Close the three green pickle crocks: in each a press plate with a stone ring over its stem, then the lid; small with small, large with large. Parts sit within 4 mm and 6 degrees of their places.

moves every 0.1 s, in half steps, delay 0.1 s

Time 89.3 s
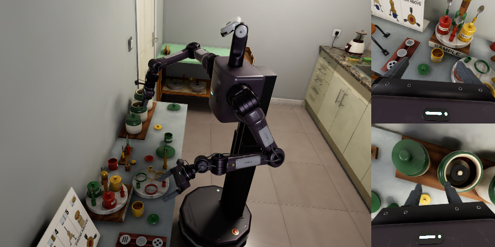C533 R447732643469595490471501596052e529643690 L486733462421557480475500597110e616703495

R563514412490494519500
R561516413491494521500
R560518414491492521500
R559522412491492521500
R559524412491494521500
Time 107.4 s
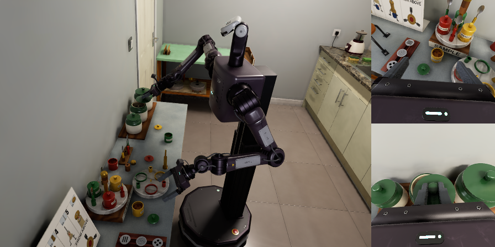C533 R437726669419559505506500600023e543634693 L485733462421557480475500597110e616703495

R468514472
R488514486
R500516496
R505516497
R503514498
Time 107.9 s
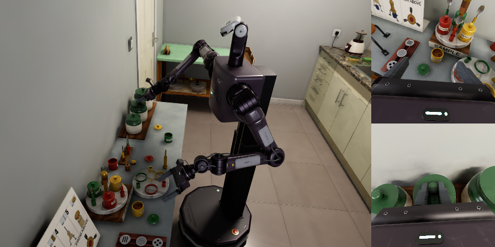C533 R432732665419559505507500600023e538640693 L485733462421557480475500597110e616703495

R502508499
R503502496
hold
hold
hold
R502496499500500500500
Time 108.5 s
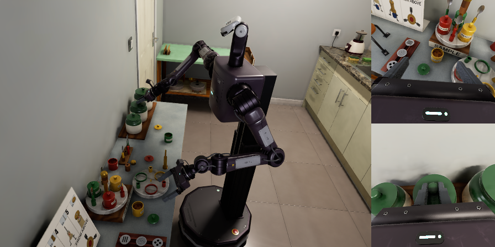C533 R432733665419558505507500600023e537641692 L485733462421557480475500597110e616703495

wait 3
R502498499500500500540
R502498499500500500540
R502498499500500500540
R502498499500500500540
R503498498500500500527
hold
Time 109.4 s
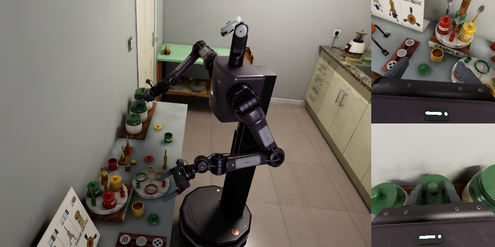C533 R431733665419558505507500600064e537641692 L485733462421557480475500597110e616703495

hold
hold
R503494498
R509484500
R521472497
R543460495
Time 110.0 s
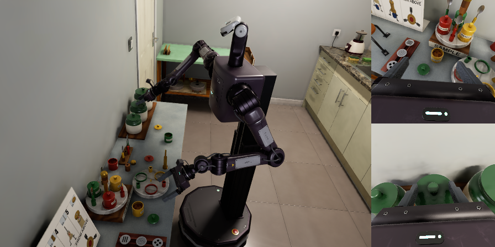C533 R433731665419558505507500600069e539639693 L485733462421557480475500597110e616703495

R563454495
R577456494
R583460493
R586462494
R584466494
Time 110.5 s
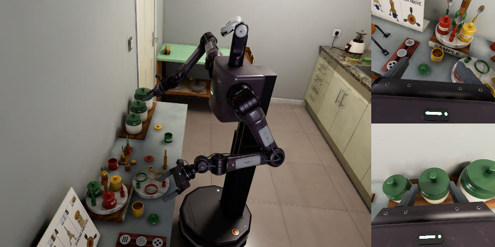C533 R452720664419558506507500600069e553621692 L485733462421557480475500597110e616703495

R581472494e545446482
R572476494
R554482495
R535490497
R515498498
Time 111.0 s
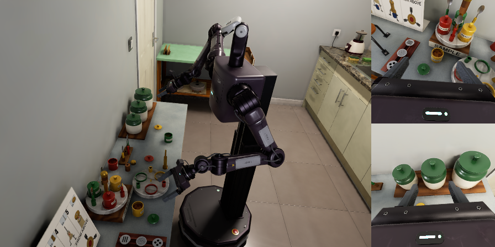C533 R471713662419558506507500600069e561610687 L486733462421557480475500597110e616703495

R504500500
hold
hold
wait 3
R503500501
hold
